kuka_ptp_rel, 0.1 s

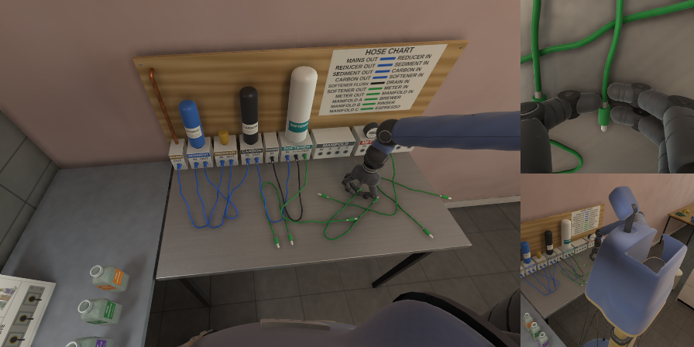R joints 78 63 -114 95 -55 -12 80, 656 -538 3, 4 -4 -100, 76 65 0, 8, tips 0 -18 159, 15 9 160, -15 15 160. Torso joints 929. Base. Head -9 51. Camera 132 -22 889, 62 -9 -78, -16 -99 0

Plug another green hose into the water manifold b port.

GRIP(6.5)
SET_index({index_x 0.0, index_y -1.1, index_z 0.1})
